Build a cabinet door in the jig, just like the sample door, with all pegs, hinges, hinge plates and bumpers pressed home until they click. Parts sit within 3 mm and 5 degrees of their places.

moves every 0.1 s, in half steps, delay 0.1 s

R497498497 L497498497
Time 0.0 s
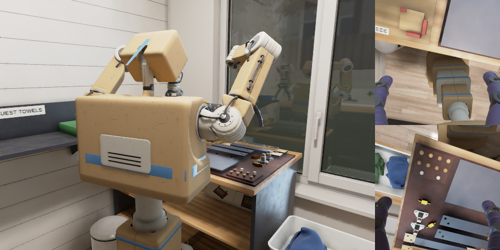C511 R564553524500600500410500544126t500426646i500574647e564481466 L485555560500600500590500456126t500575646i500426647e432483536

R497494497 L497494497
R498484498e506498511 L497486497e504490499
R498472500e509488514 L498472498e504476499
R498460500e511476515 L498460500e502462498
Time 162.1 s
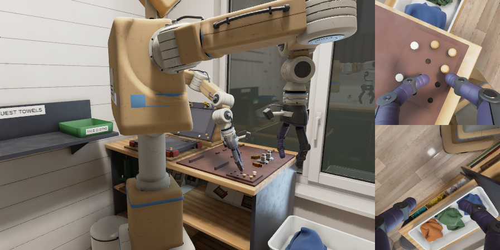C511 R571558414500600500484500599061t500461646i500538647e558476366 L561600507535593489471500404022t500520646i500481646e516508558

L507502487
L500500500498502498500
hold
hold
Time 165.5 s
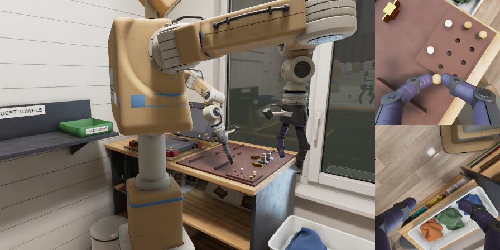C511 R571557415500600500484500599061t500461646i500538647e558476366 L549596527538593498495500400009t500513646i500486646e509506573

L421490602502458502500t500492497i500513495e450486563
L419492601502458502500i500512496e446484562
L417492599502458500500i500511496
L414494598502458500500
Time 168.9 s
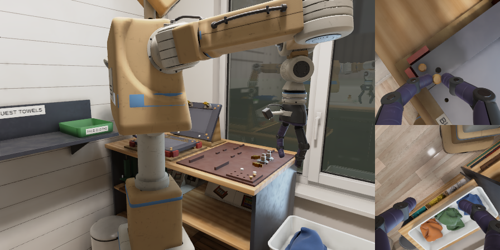C511 R571557415500600500484500599061t500461646i500538647e558476366 L425594635490593536596500526010t500513646i500486646e405482593

hold
hold
hold
L499498506
L499500512
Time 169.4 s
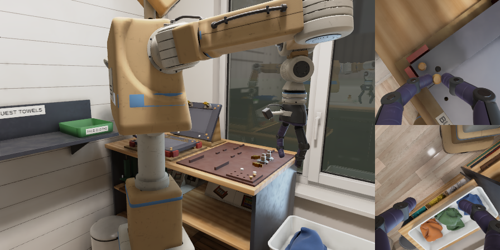C511 R571557415500600500484500599061t500461646i500538647e558476366 L424594636490593536597500526010t500513646i500486646e406482593

L499504514
L497506512
L497504505
L498504500
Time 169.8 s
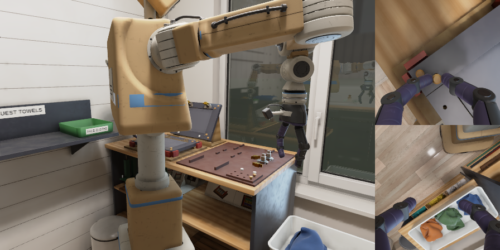C511 R571557415500600500484500599061t500461646i500538647e558476366 L424596639490593536597500526010t500513646i500486646e407483594

L498504498
L498504498
L498506498
L498506498t500497499i500504499
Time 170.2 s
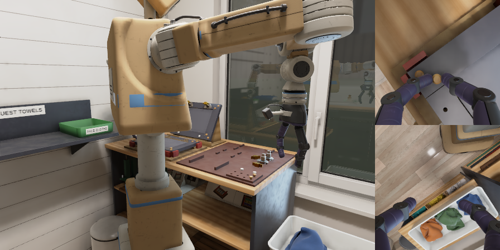C511 R571557415500600500484500599061t500461646i500538647e558476366 L424597639490593536597500526010t500513646i500486646e408484595

Lt500499500i500501500
Lt500501500i500499500
Lt500503500i500497500
Lt500503500i500497500
L498498498
Lt500502500i500499500
hold
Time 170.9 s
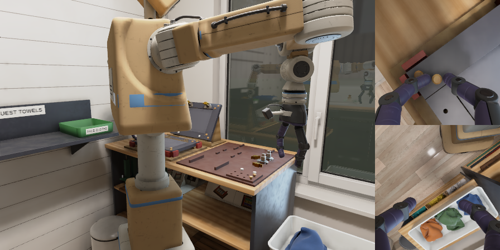C511 R571557415500600500484500599061t500461646i500538647e558476366 L424598639490593536597500526017t500516647i500482647e409484595

hold
L498488498
L498480498
L498478498
L498482498
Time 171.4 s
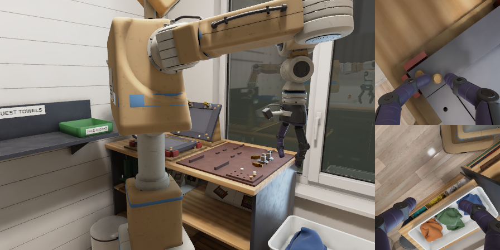C511 R571557415500600500484500599061t500461646i500538647e558476366 L424596639490593536597500526018t500518647i500482647e408483595

L500488498
hold
hold
L498496498
Lt500494499i500505500
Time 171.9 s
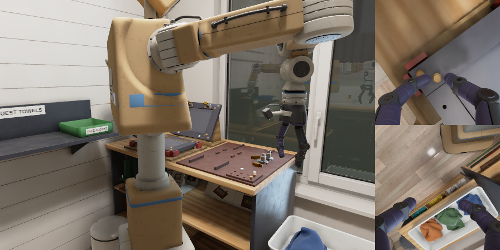C511 R571557415500600500484500599061t500461646i500538647e558476366 L424594639490593536597500526018t500518647i500482647e407482594

hold
Lt500494500i500505500
Lt500495500i500505500
Lt500496500i500505500
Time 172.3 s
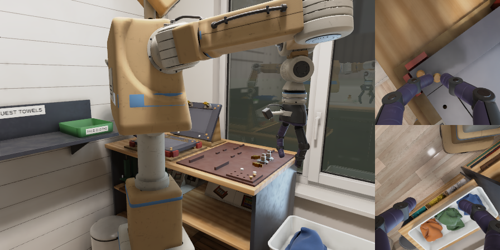C511 R571557415500600500484500599061t500461646i500538647e558476366 L424594639490593536597500526006t500511646i500488647e407482594

Lt500495500i500505500
L498498498t500496500i500505500
L497506497t500499500i500503500
L497512497t500494497i500509496
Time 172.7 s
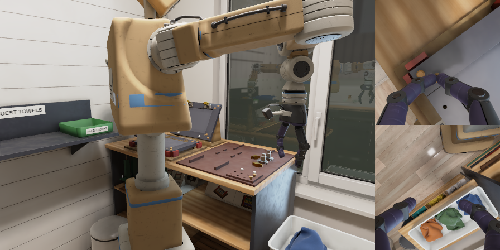C511 R571557415500600500484500599061t500461646i500538647e558476366 L424595639490593536597500526000t500507646i500492647e407483594

L498516498i500510496
L497520497t500493497
L498520498t500492497i500511495
L498522498t500492497i500513494
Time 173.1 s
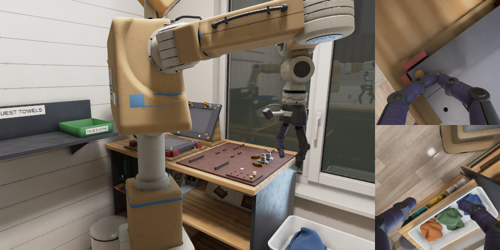C511 R571557415500600500484500599061t500461646i500538647e558476366 L424597638490593537597500526000t500506646i500492647e409484595

L498518498t500491496i500515493
Lt500491496i500517492
Lt500490496i500518492
Li500520491
L497514497t500489495i500521490
L499520496t500488494i500522489
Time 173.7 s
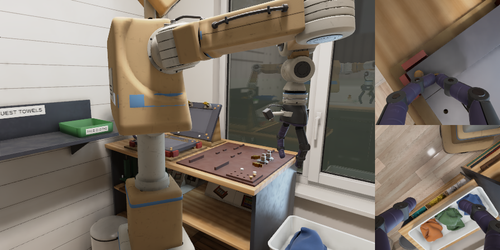C511 R571558415500600500484500599061t500461646i500538647e558476366 L424598639490592537597500526000t500505645i500491647e410484596

L499526496t500487494i500523488
Li500525487
L497522495t500487494
L497506495t500494496i500518491
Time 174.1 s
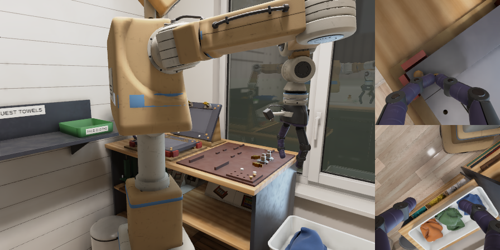C511 R571558414500600500484500599061t500461646i500538647e558476366 L424599639490592538596500526000t500504644i500490647e411485596

L499486494t500506500i500503497
L517470487496506499500t500514501i500492499
L541460478500512498500t500514502i500489500
L572468462500520500500
